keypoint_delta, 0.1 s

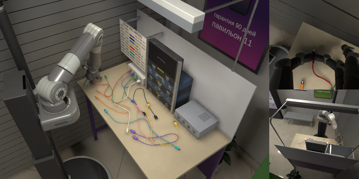R -365 1312 1482, -25 92 29, 59 -9 80, 3, tips 0 -16 158, 30 97 176, 0 11 160, -30 95 176. Camera 1338, 0 69 73, 100 0 0

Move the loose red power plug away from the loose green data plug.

R483507501509500511507501501t500507496i500499501m500489494r500500500
